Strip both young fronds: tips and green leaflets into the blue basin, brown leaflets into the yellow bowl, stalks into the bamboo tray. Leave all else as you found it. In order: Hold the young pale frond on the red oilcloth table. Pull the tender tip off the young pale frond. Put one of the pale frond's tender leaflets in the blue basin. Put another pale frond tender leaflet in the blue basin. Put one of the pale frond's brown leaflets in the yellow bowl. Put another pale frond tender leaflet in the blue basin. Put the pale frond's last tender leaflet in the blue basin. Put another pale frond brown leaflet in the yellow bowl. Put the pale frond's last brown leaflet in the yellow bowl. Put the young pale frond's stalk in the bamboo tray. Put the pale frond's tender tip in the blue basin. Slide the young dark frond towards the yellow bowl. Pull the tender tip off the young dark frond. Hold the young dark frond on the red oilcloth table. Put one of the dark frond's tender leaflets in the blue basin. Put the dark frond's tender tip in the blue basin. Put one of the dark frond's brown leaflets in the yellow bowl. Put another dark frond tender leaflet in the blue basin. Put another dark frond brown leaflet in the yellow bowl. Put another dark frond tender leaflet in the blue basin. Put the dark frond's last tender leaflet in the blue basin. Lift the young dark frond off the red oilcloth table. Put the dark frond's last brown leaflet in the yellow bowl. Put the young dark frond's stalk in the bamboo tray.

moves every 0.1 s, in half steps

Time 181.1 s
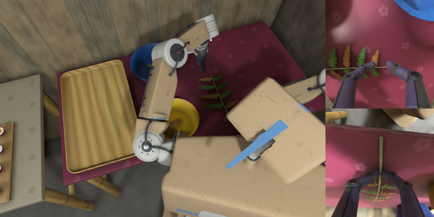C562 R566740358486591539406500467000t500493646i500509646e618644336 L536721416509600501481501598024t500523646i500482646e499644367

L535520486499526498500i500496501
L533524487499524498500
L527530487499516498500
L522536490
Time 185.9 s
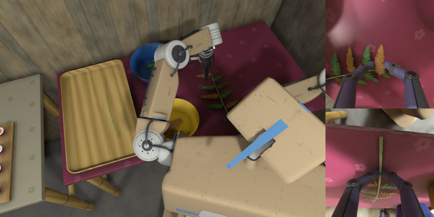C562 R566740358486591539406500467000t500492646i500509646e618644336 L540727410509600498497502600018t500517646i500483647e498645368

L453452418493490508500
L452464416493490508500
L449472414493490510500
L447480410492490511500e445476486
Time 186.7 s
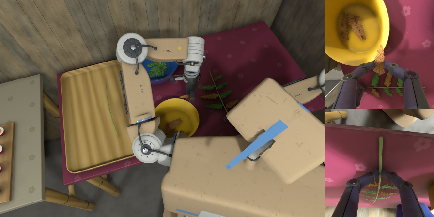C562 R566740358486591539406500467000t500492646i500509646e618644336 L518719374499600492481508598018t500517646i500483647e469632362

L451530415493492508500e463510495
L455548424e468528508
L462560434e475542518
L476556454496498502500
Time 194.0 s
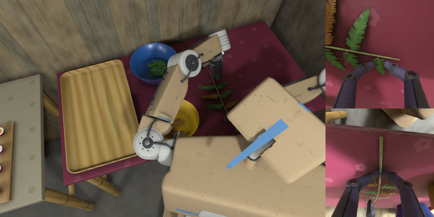C562 R566740358486591539406500467000t500493645i500509646e618644336 L555737418516599505456502590018t500518646i500483647e510656368

L443442507504504503500
L419438511503506505500
L408442512502508508500
L402448513502508510500
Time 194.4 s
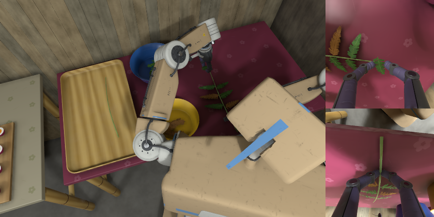C562 R566740358486591539406500467000t500493646i500509646e618644336 L539724421513599507460499592018t500518646i500483647e499646368

L400456514504508509500e452478501
L397460515504510509500
L395468516502510510500
L395474516502510510500
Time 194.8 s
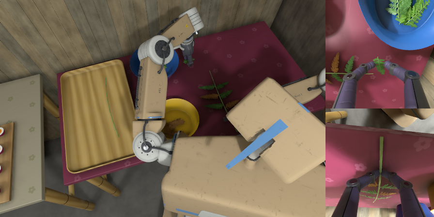C562 R566740358486591539406500467000t500493646i500509646e618644336 L516716425508599509467494594018t500518646i500483647e487640368

L395484516504508509500
L393494517504508509500e461506503
L392508515502508510500e463518506
L401526515503508507500e463528511
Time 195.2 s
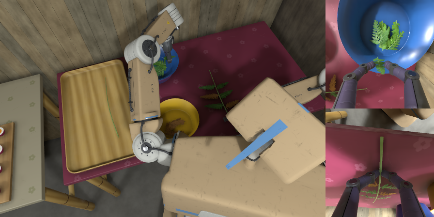C562 R566740358486591539406500467000t500493646i500509646e618644336 L493715430502599511474490596018t500518646i500483647e476640368

L414550514503504505500e460544514
L429568509502502504500e466552516
L453568504e476554516
L477556502e486550513
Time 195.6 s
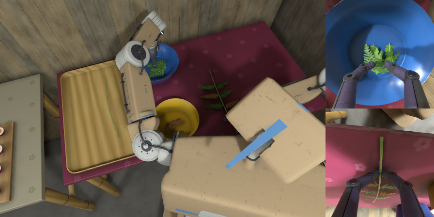C562 R566740358486591539406500467000t500493646i500509646e618644336 L477729433500599512477489597018t500518646i500483647e467650370

L493530499
L500506496
hold
hold
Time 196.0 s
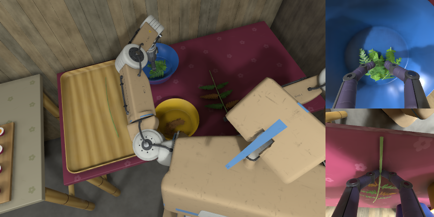C562 R566740358486591539406500467000t500493646i500509646e618644336 L476733433500599512476488596018t500518646i500483647e466653371

hold
hold
L503496496
L505496496
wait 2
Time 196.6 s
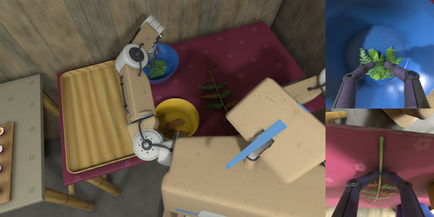C562 R566740358486591539406500467000t500493646i500509646e618644336 L476733433500599512477488596018t500518646i500483647e466653371

hold
Lt500497499i500506498
L500498496t500499500i500501500
L500500496t500502500i500498500
L502496495t500504500i500496500
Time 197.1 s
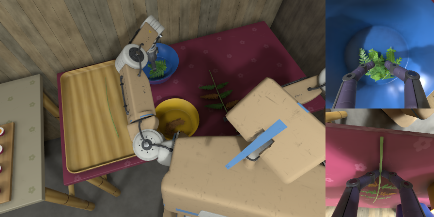C562 R566740358486591539406500467000t500493646i500509646e618644336 L476733433500599512477488596022t500519646i500481647e466653371

L509478491t500505500i500495500
L519456489
L541440479t500501500i500497500
L563434468498502501500
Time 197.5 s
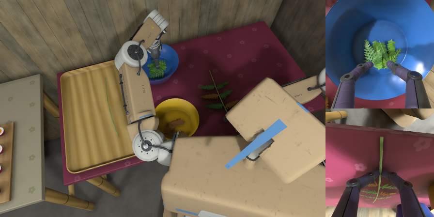C562 R566740358486591539406500467000t500493646i500509646e618644336 L482724430500599513477488596030t500523646i500477647e467648369

L575446463496504502500i500500499
L585460460496506500500e544468495
L592474457494508501500e551474496
L594486456494510501500e558480497
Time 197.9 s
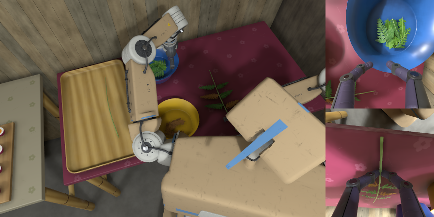C562 R566740358486591539406500467000t500493646i500509646e618644336 L501716422500600510482491598029t500523646i500477646e474641368

L594496456493510499500e559488499
L594502456491510500500
L592508457493510499500
L592514457493510499500
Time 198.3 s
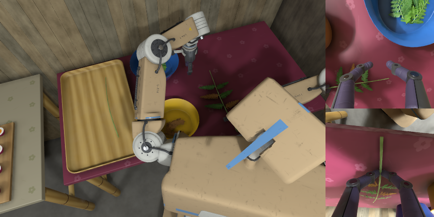C562 R566740358486591539406500467000t500493646i500509646e618644336 L522718413500600504489496599029t500523646i500477646e486639367

L591520458493510499500
L591526458493510499500
L587534459494510501500
L581544462494510501500
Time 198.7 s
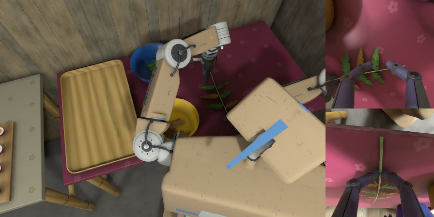C562 R566740358486591539406500467000t500493646i500509646e618644336 L542725404499600499497501600029t500523646i500477646e502644366

L556554474
L532562483
L514554491
L503538496
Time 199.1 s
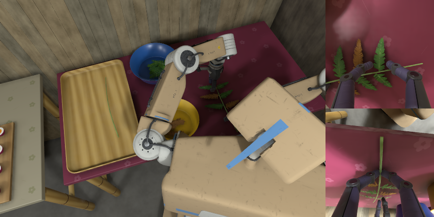C562 R566740358486591539406500467000t500493646i500509646e618644336 L548738401499600497499503600029t500523646i500477646e509652367

L499518498
L498504496
hold
hold
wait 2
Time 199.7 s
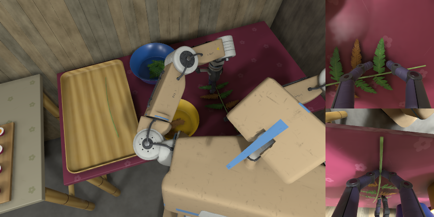C562 R566740358486591539406500467000t500493646i500509646e618644336 L548739401500600498498502600029t500523646i500477646e508654368

L496498497
hold
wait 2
Lt500495500i500504500
hold
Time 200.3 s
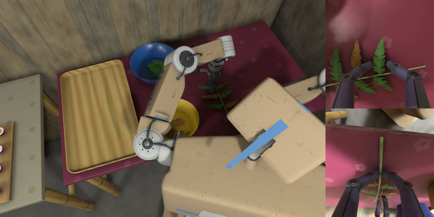C562 R566740358486591539406500467000t500493646i500509646e618644336 L548739401500600498498502600028t500522646i500478646e508654368

Lt500495500i500504500
Lt500495500i500505500
Lt500498499i500503499
Lt500497498i500505498
L500498496t500495498i500507498
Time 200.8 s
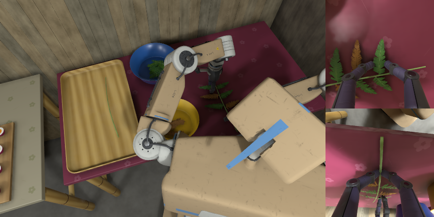C562 R566740358486591539406500467000t500493646i500509646e618644336 L548739401500600498498502600021t500518646i500480647e508654368

Lt500495499
Li500506499
hold
hold
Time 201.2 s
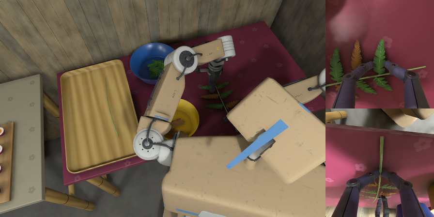C562 R566740358486591539406500467000t500493646i500509646e618644336 L548739401500600498498502600020t500518646i500481647e508654368

Lt500494498i500508498
Lt500492497i500511496
Li500512496
hold
Lt500492497
hold
L498496496
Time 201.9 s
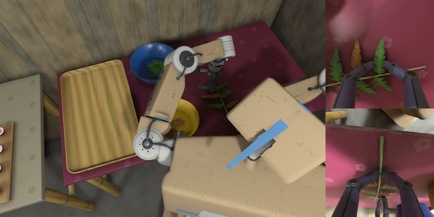C562 R566740358486591539406500467000t500493646i500509646e618644336 L548739401500600498499502600019t500517646i500481647e508654368

hold
L497498499
L496498502
L497496504
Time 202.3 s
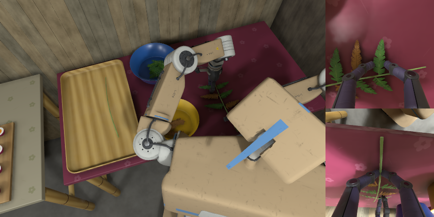C562 R566740359486591540406500467000t500493646i500509646e618644336 L548739402500600498499502600019t500517646i500481647e508654368

L497494504
Ri500488494 L496492506
Rt500506497i500489495 L495492509
L494488507
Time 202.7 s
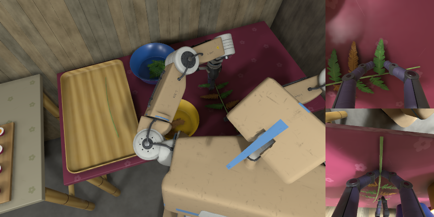C562 R566740358486591539406500467000t500492646i500509646e618644336 L547738404500600498499502600019t500517646i500481647e509654368

L495472503
L490452502
L473432508502498499500
L457422516502496499500
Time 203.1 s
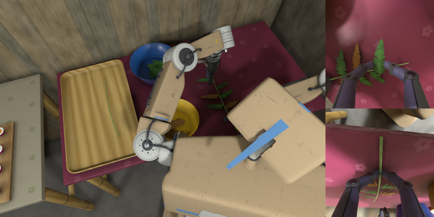C562 R566740358486591539406500467000t500492646i500509646e618644336 L543727406500600499497501600019t500517646i500481647e507648366

L438424523504494500500
L427440528504492500500
L419454534506490499500
L413464536507490501500
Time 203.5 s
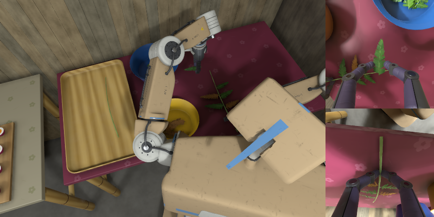C562 R566740358486591539406500467000t500492646i500509646e618644336 L527715414501600503491497600019t500517646i500481647e496640366

L411478535507488501500
L410488538507488501500
L408502539507490501500
L411512537509490500500
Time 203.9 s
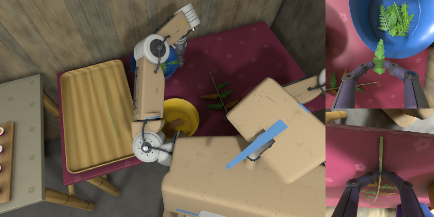C562 R566740358486591539406500467000t500492646i500509646e618644336 L506714423501600508483492598019t500517646i500481647e485639367

L413526536507490501500
L419538534507492501500
L429552531
L439562526503498501500
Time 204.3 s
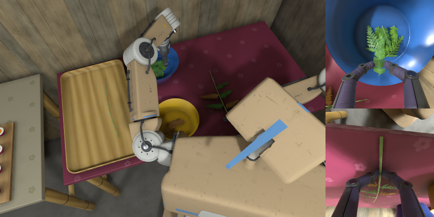C562 R566740358486591539406500467000t500492646i500509646e618644336 L489724431500599511478489597019t500517646i500481647e475645370

L459558517
L477548507
L492524502
hold
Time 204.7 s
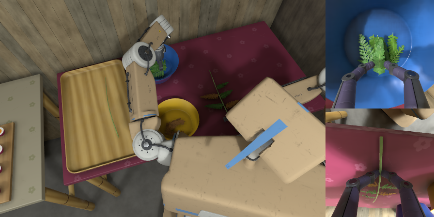C562 R566740358486591539406500467000t500492646i500509646e618644336 L484733434500599512478488597019t500517646i500481647e473652372

hold
L502496495
hold
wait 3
L503496496
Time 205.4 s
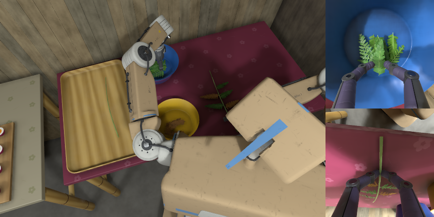C562 R566740358486591539406500467000t500492646i500509646e618644336 L485733434500599512478488597019t500517646i500481647e472652372

hold
L502496495
hold
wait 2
L502498495t500496499i500506498
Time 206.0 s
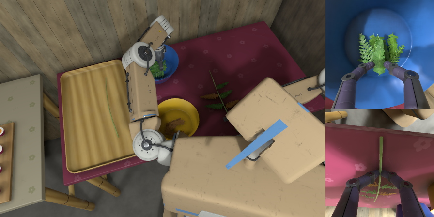C562 R566740358486591539406500467000t500492646i500509646e618644336 L485733434500599512478488597019t500517646i500481647e472652372

L502500495t500499500i500501500
Lt500502500i500498500
L503496496t500504500i500496500
L508476494
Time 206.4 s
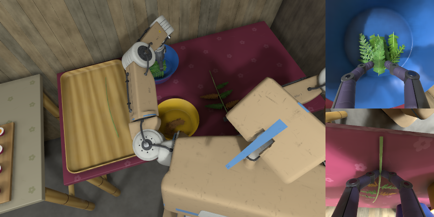C562 R566740358486591539406500467000t500492646i500509646e618644336 L485733434500599512478488597024t500519646i500479647e472652372

L519452489
L542436476500498500500t500502500
L566432467499498498500
L581442462496496497500
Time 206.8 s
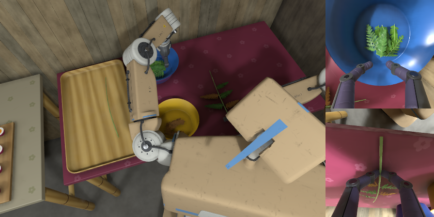C562 R566740358486591539406500467000t500492646i500509646e618644336 L494721430500599512477488597029t500522646i500477647e475644369

L591452458496494497500t500501500i500501500
L596468455496492495500
L598480454495492494500e551482491
L600490453493490494500e557488491
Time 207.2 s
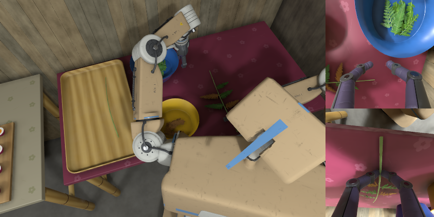C562 R566740358486591539406500467000t500492646i500509646e618644336 L514714421503599510471491595029t500523646i500477647e484639367

L598496454493490494500e555500494
L598506454495490494500e554506497
L598512454495490494500e553510495
L596520455495492494500e556518496
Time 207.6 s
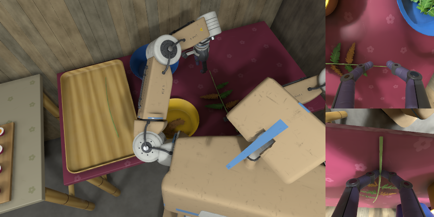C562 R566740358486591539406500467000t500492646i500509646e618644336 L536715412506600506464497593029t500523646i500478647e495639366

L595528458495492494500
L590542460495492494500
L579554465497492493500
L556568474
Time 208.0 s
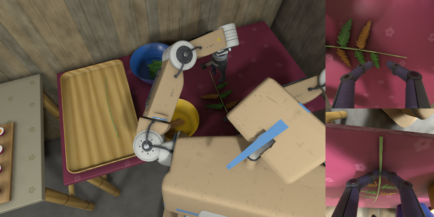C562 R566740358486591539406500467000t500492646i500509646e618644336 L556725403510599503458502591029t500523646i500478647e507646365

L530572484
L511562490
L503544496
L499520498
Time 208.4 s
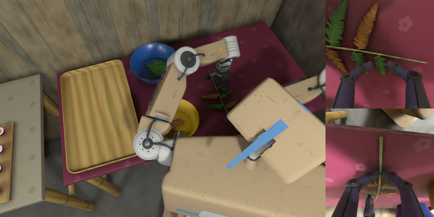C562 R566740358486591539406500467000t500492646i500509646e618644336 L560738401510599503457502590029t500523646i500478647e510655367

L498504496500500500500
hold
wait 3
L497498499
L496498500
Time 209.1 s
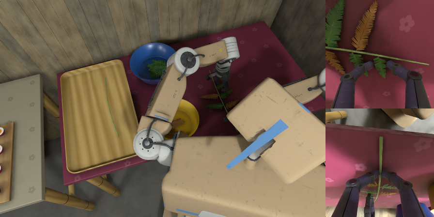C562 R566740358486591539406500467000t500492646i500509646e618644336 L560739401510599502457502590029t500523646i500478647e510655368

hold
hold
hold
Lt500494500i500506500
hold
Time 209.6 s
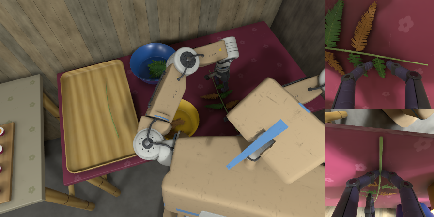C562 R566740358486591539406500467000t500492646i500509646e618644336 L560739402510599502457502590024t500521646i500480647e509655368

hold
Lt500498499i500502499
Lt500496498i500506497
hold
Lt500496499i500507498
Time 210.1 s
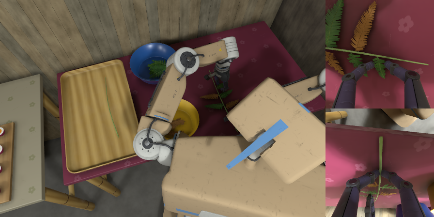C562 R566740358486591539406500467000t500492646i500509646e618644336 L560739402510599502457502590021t500519646i500481646e509655368

Lt500496499
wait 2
Lt500494499i500508498
Lt500492498i500511497
Lt500492497i500512496
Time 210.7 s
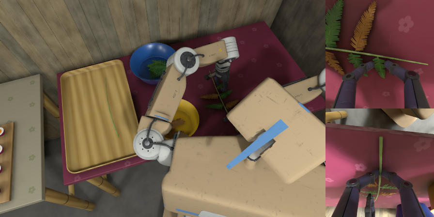C562 R566740358486591539406500467000t500492646i500509646e618644336 L560739402510599502457502590020t500518646i500481647e509655368

hold
hold
hold
L499498498
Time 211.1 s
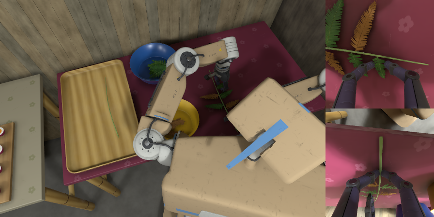C562 R566740358486591539406500467000t500492646i500509646e618644336 L560739402510599502457502590020t500518646i500482647e509655368

L498496501
L497496504
L496494506
Rt500508497i500489495 L497492508
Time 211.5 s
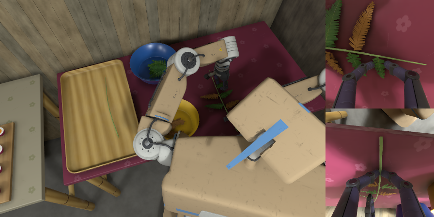C562 R566740358486591539406500467000t500492646i500509646e618644336 L559739403510599502457502590020t500518646i500481647e510655367

Rt500507497i500490495 L497492508
L495488509
L486474507
Ri500490496 L472458506
